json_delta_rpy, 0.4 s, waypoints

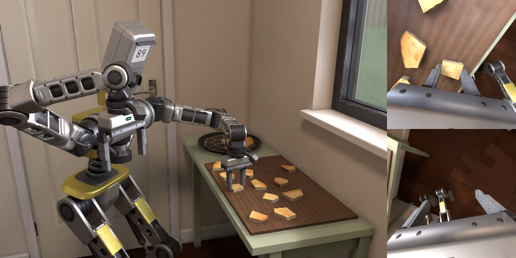R 358 -345 317, 0 0 -100, -13 -99 0, 110. L 460 164 35, 0 0 -100, -57 -82 0, 46. Base. Camera 900 -971 650, -46 83 -31, 88 48 -2

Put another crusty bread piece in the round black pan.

{"left": {"position": {"x": -5.1, "y": 12.8, "z": 22.5}, "rotation": {"roll": 0.0, "pitch": 0.1, "yaw": 5.0}, "grip": 0.40}, "base": {"forward": 0.2, "left": 0.0, "turn_left": 0.0}}
